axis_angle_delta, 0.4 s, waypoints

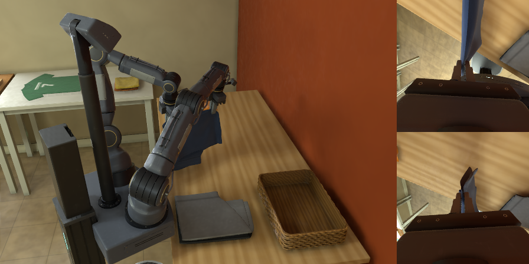R 568 165 299, 1 26 -97, -3 -97 -26, 7. L 336 173 299, 1 26 -97, -3 -97 -26, 7. Base. Camera -319 -1156 1111, 45 74 -50, 85 -53 -3

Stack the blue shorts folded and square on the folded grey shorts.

right position: 0.0 -0.1 0.0; rotation: 0.41 -0.77 -0.49 0.1; gripper: 0.5
left position: 0.0 -0.1 0.0; rotation: 0.31 0.84 -0.44 0.1; gripper: 0.7
base: -4.2 -0.4 -12.8
